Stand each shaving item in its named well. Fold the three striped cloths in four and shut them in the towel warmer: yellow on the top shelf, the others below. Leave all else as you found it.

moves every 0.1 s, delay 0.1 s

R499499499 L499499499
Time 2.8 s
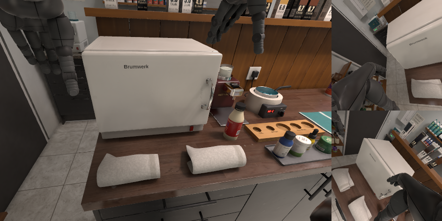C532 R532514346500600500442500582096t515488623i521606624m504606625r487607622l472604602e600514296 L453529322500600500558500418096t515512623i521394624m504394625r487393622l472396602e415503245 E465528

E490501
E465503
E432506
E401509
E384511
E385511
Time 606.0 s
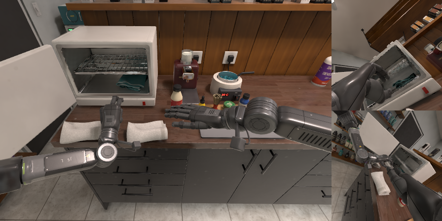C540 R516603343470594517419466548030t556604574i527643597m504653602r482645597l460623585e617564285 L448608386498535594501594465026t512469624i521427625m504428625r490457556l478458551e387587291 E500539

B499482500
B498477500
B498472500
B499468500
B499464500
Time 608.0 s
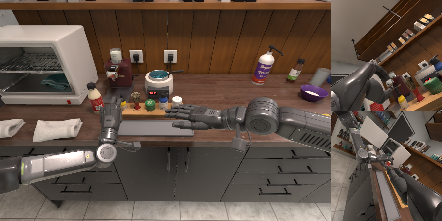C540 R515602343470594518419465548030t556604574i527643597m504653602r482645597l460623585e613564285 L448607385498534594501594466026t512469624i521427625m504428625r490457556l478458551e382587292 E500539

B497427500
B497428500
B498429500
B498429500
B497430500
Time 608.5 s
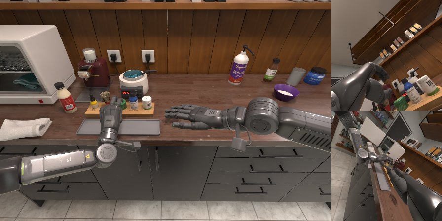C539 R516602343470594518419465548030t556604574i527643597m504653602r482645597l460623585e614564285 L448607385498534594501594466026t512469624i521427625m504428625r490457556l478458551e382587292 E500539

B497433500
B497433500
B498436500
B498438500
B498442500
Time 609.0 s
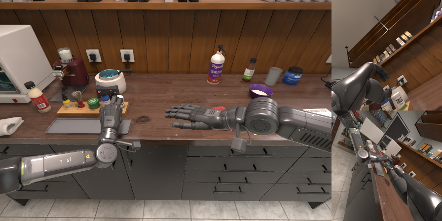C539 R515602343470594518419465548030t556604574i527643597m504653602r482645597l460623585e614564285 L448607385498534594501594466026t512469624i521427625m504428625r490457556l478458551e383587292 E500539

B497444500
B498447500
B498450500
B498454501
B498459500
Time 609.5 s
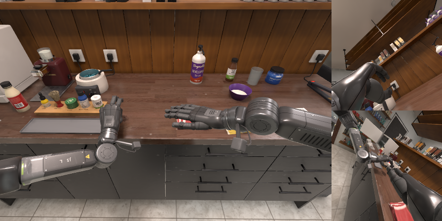C540 R515602343470594518419465548030t556604574i527643597m504653602r482645597l460623585e615564285 L448607385498534594501594466026t512469624i521427625m504428625r490457556l478458551e383587292 E500539

B499462500
B499467500
B499471500
B499476500
B499480500
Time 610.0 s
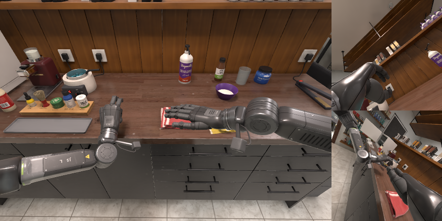C540 R515602343470594518419465548030t556604574i527643597m504653602r482645597l460623585e616564285 L448607385498534594501594466026t512469624i521427625m504428625r490457556l478458551e384587291 E500539

B499485500
B500490500
hold
hold
hold
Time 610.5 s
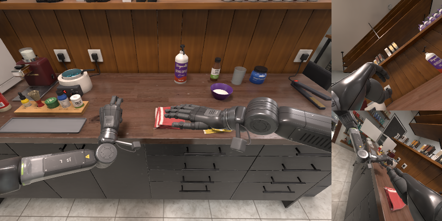C540 R515602343470594518419465548030t556604574i527643597m504653602r482645597l460623585e617564285 L447607385498534594501594466026t512469624i521427625m504428625r490457556l478458551e385587291 E500539

hold
hold
hold
hold
hold
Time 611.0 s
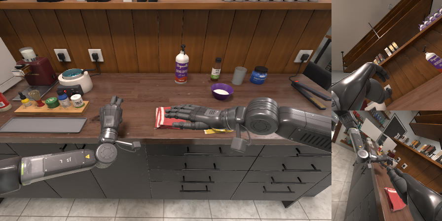C540 R516602343470594518419465548030t556604574i527643597m504653602r482645597l460623585e617564285 L448607385498534594501594466026t512469624i521427625m504428625r490457556l478458551e386587291 E500539

hold
R499500501500502500500 L500499494t503510500i503500500m502499500r500502510l501503509
R499502503500504500500 L501499488501501500500t503515500i503495500m502493500
R498504504500506500500 L502500482501502500500t502519500i502489500m502488500
R498505506500508500500 L502500478502503500500t500518500i500484500m501484500
R497505508501509500500 L503500475502503500500t500518500i500483500m500483500
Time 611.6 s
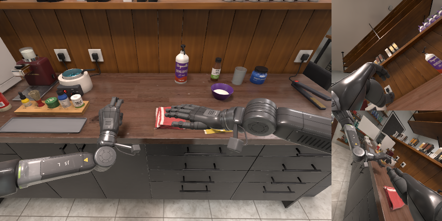C540 R515603344471594519422466552030t556604574i527643597m504653602r482645597l460623585e617565286 L448607381499534594501594466046t515483624i524422625m506422625r490459565l479461560e385587290 E500539

R497506509501510500500 L503500472502503500500t500518500i500483500m500483500e492500491
R496507510500511500500 L504500471502503500500t500518499i500486500m500483500
R497507510500511500500 L504499471503503500500
R497507510501511500500 L504500471502503500500i500495499
R497507509501511500500 L504500471502503500500
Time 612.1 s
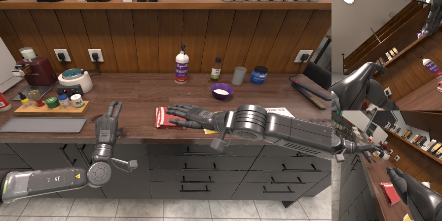C540 R514607350475594523432466565030t556604574i527643597m504653602r482645597l460623585e614570289 L450608368504530595499595470096t515511623i524397625m507395625r490459566l479461560e381588285 E500539

R497507509500511500500 L504500472502503500500e493500491
R497507509500511500500 L504501471502504499500e494500492
R497507509501510500500 L503500472503504499500
R497507509501510500500 L504501472502503500500
R496507510501511500500 L505504473503503500500
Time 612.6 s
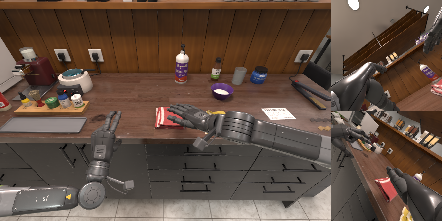C540 R513611355479594528446465577030t556604574i527643597m504653602r482645597l460623585e609576292 L452608354510527596498596473096t515512623i524394624m507394625r490459566l479461560e377589279 E500539

R496507510500511499500 L505508475503503500500
R497507510500510499500 L506516479503504500500
R497507510500510500500e487508508 L507520483503504499500
R497508510500511500500e487508508 L508524487504504499500
R497507510501511500500e485508509 L508525488504503499500
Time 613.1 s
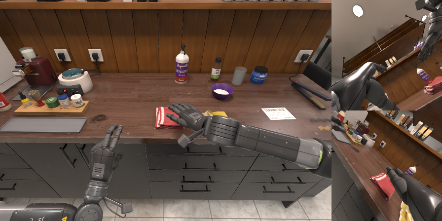C539 R511615361485594531461465585030t556604574i527643597m504653602r482645597l460623585e602582297 L455614342516522596497598478096t515512623i524394624m507394625r490459566l479461560e378593276 E500539

R497507509501510500500 L507525489503503500500
R497507510500511500500 L507525488503503500500e511513502
R497507510500511500500 L507524488503503499500e512513503
R497507510500511500500 L508524489503503499500
R497508510500510499500 L507522490503503500500
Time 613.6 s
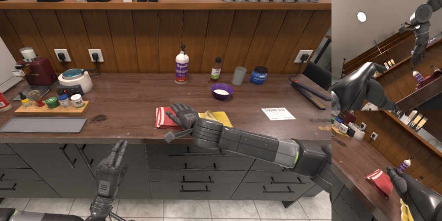C539 R510619366491594534478465591030t556604574i527643597m504653602r482645597l460623585e595586301 L459627336521516596497599484096t515512623i524394624m507394625r490459566l479461560e383601277 E500539

R497506510501510499500 L506517492503502500500
R497507510501511500500 L504512493502502500500
R497507510500511500500 L503508495
R497507510500511500500
R497508509501510500500
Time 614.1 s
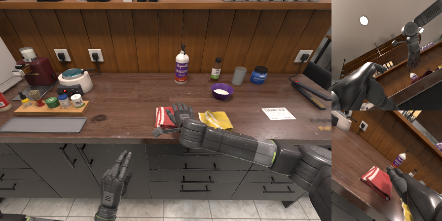C539 R508624372498594535496465594030t556604574i527643597m504653602r482645597l460623585e585590304 L462635333525512596497599489096t515512623i524394624m507394625r490459566l479461560e387606276 E500539

R497513508501509500500
R498519508500508500500
R499524504500505500500e489508500
R500526501
R500525499
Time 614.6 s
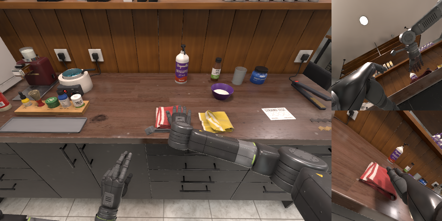C540 R507632376503594535510465593030t556604574i527643597m504653602r482645597l460623585e577595306 L462635332525512596497599488096t515512623i524394624m507394625r490459566l479461560e388607276 E500539

R501521499
R501515499
R501510499
R500505499
hold
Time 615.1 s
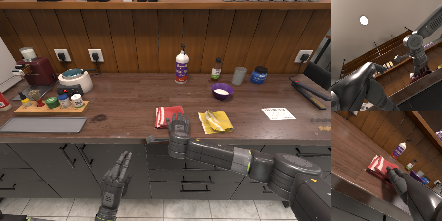C540 R507642376504594535510465593030t556604574i527643597m504653602r482645597l460623585e576599304 L462635333525512596497599488096t515512623i524394624m507394625r490459566l479461560e387607276 E500539

hold
hold
hold
hold
R502498500 L501500499
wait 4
R501500499
hold
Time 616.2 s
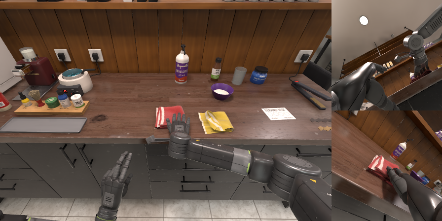C539 R507642376504594535509465593030t556604574i527643597m504653602r482645597l460623585e576599304 L462635332525512596497599488096t515512623i524394624m507394625r490459566l479461560e388607276 E500539

R501501499
R500501499
R500501499
hold
R501500499
